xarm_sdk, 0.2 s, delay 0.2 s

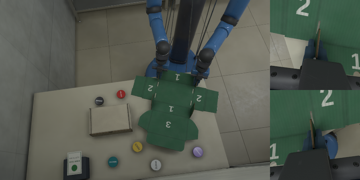R 402 -116 45, 28 0 -96, -1 -100 0, 6. L 404 114 44, 28 0 -96, -1 -100 0, 6. Base. Camera 976 -57 1159, -37 -15 -92, -24 97 -7
right.set_servo_cartesian([402.3, -116.0, 44.6, -180.0, -16.1, -0.6])
right.set_gripper_position(57)
left.set_servo_cartesian([404.3, 114.2, 44.1, 179.8, -16.0, -0.3])
left.set_gripper_position(57)
base.move(0.0, 0.0, 0.0)

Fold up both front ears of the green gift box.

right.set_servo_cartesian([422.9, -116.8, 45.4, -179.5, -20.7, -0.5])
right.set_gripper_position(455)
left.set_servo_cartesian([425.1, 114.8, 44.4, 179.6, -20.6, -0.6])
left.set_gripper_position(451)
base.move(0.3, 0.0, 0.0)
